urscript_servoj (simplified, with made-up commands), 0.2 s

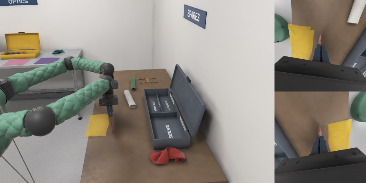R joints 108 23 -101 92 103 -84 -25, 812 27 950, 5 0 -100, -100 -3 -5, 3. L joints 98 49 -88 101 94 -95 -37, 806 261 950, 5 0 -100, 100 3 5, 3. Torso joints 494. Base. Camera 928 -1254 1686, 4 91 -42, 100 -5 -2
right: servoj([1.8786, 0.4024, -1.7575, 1.6077, 1.7942, -1.4729, -0.4293])
right: rq_move(249)
left: servoj([1.7142, 0.8559, -1.5312, 1.7555, 1.6378, -1.6604, -0.6417])
left: rq_move(249)
set_torso([0.494])
set_base([0.000, 0.000, 0.0000])

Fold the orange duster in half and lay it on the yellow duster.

right: servoj([1.8990, 0.4311, -1.7883, 1.7242, 1.7001, -1.3965, -0.3372])
right: rq_move(242)
left: servoj([1.7004, 0.9099, -1.5317, 1.8700, 1.5519, -1.5911, -0.5864])
left: rq_move(242)
set_base([0.000, 0.000, -0.0001])
